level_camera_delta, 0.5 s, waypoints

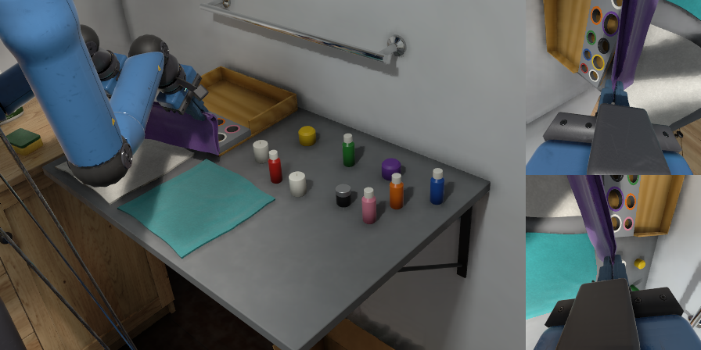R -226 692 1273, 26 87 43, 46 -50 73, 6. L -386 693 1372, 27 87 42, -46 50 -74, 7. Base. Camera 846, -7 57 82, 99 12 0

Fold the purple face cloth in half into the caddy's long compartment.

R501499498500500500498 L501499498500500500499 B511541517
